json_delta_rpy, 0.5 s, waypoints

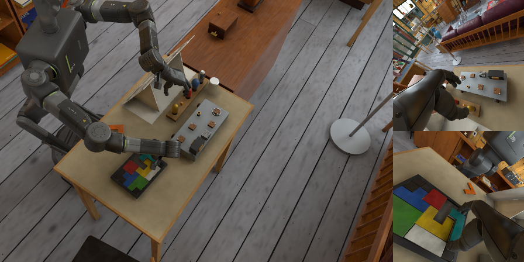R 494 -266 32, -1 0 -100, -92 40 1, 79, tips 15 2 125, 24 96 126, 6 96 125, -10 43 56, -22 42 51. L 554 -70 312, 0 0 -100, -94 -35 0, 61, tips 15 -9 124, 24 -85 125, 6 -85 126, -10 -41 66, -21 -39 59. Base. Camera 708 -929 1495, -2 51 -86, 97 22 10

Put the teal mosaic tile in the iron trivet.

{"right": {"position": {"x": 1.0, "y": 1.1, "z": -3.3}, "rotation": {"roll": -3.1, "pitch": -2.6, "yaw": 0.0}, "grip": 0.66, "thumb": {"thumb_x": 0.9, "thumb_y": 11.2, "thumb_z": 1.1}, "index": {"index_x": -0.3, "index_y": -5.7, "index_z": 0.8}, "middle": {"middle_x": -0.2, "middle_y": -5.9, "middle_z": 0.1}, "ring": {"ring_x": -0.1, "ring_y": -0.6, "ring_z": 0.1}, "little": {"little_x": 0.3, "little_y": 0.0, "little_z": 0.0}}, "left": {"position": {"x": -0.1, "y": -0.2, "z": 0.0}, "thumb": {"thumb_x": -0.1, "thumb_y": -0.3, "thumb_z": 0.0}, "index": {"index_x": 0.0, "index_y": -0.2, "index_z": 0.0}, "middle": {"middle_x": 0.0, "middle_y": -0.2, "middle_z": 0.0}, "ring": {"ring_x": 0.0, "ring_y": 0.0, "ring_z": 0.1}, "little": {"little_x": 0.3, "little_y": 0.0, "little_z": 0.0}}}
